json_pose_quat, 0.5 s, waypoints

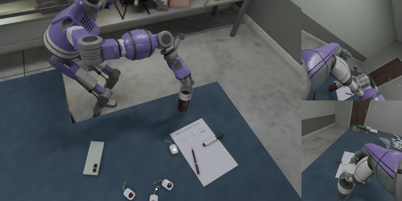R 676 -303 266, 37 17 -91, 56 -83 7, 27, tips 15 27 124, 21 69 125, 3 69 125, -12 63 122. L 441 -120 501, 46 -87 -14, -88 -47 5, 96, tips 15 12 123, 21 -106 124, 4 -106 125, -13 -107 122. Camera 628 -963 1006, -10 56 -82, 97 23 4
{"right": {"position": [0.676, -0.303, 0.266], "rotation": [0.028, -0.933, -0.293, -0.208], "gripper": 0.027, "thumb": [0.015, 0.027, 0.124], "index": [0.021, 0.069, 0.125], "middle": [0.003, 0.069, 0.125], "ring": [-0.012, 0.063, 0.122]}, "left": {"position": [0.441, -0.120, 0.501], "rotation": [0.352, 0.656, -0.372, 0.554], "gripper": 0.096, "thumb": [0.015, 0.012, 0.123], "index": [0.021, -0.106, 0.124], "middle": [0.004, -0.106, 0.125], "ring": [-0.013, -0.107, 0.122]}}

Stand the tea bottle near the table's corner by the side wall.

{"right": {"position": [0.685, -0.286, 0.246], "rotation": [0.031, -0.930, -0.300, -0.211], "gripper": 0.013, "thumb": [0.017, 0.049, 0.117], "index": [0.021, 0.055, 0.121], "middle": [0.005, 0.061, 0.123]}, "left": {"position": [0.440, -0.120, 0.501]}}
